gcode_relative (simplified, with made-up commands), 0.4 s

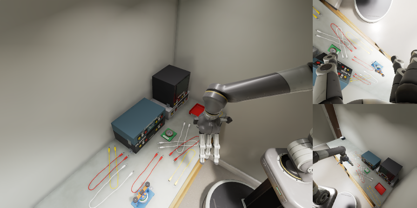R 484 -107 364, 0 0 -100, 0 100 0, 152, tips 0 -93 176, 30 124 157, 0 90 178, -30 124 157. Base. Camera 705 362 1017, 1 -75 -67, -100 -1 -1

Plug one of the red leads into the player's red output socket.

G91 G1 X0.6 Y-0.1 Z-0.5
M100 (base) 76.9 6.6 10.2
